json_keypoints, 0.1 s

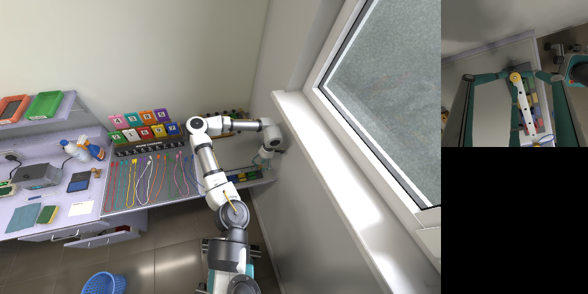R -116 -581 79, 0 0 -100, 47 88 0, 36, tips 0 -24 199, 21 12 199, -21 13 200. Base. Head -84 56. Camera 79 -82 997, 6 -55 -83, -99 -11 0
{"arm": {"points": [-115.9, -581.2, 198.6, -129.1, -606.0, 78.7, -103.1, -556.9, 78.5], "thumb": [0.0, -24.2, 199.0], "index": [20.7, 11.7, 199.0], "middle": [-21.1, 12.6, 199.8]}, "base": [0.0, 0.0, 0.000], "head": [-1.463, 0.978]}

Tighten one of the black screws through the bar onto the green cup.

{"arm": {"points": [-100.5, -612.9, 217.5, -107.9, -640.1, 97.5, -93.6, -586.3, 97.4], "thumb": [0.0, -23.6, 198.6], "index": [20.7, 11.8, 199.0], "middle": [-21.1, 12.4, 199.9]}, "base": [-0.1, 0.1, 0.000], "head": [-1.461, 0.978]}
